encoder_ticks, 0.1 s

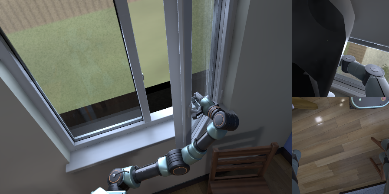R joints 16 131 135 -49 75 124, 315 -326 1038, 0 0 -100, 0 100 0, 126, tips 0 -75 146, 12 74 147, -12 74 147. L joints 104 6 44 83 111 42, 484 500 1415, -37 89 -27, -23 19 95, 0, tips 0 -3 140, 12 -4 145, -12 -4 145. Torso joints 576. Camera 373 -221 2123, -12 72 -68, 99 3 -15
2230,3538,3590,1494,2903,3457,126,0,-75,146,12,74,147,-12,74,147,3227,2111,2548,2995,3314,2527,0,0,-3,140,12,-4,145,-12,-4,145,576

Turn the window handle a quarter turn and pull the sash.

2230,3538,3590,1494,2902,3456,126,0,-75,146,12,74,147,-12,74,147,3227,2113,2551,2999,3314,2526,0,0,-4,140,12,2,143,-12,2,143,576
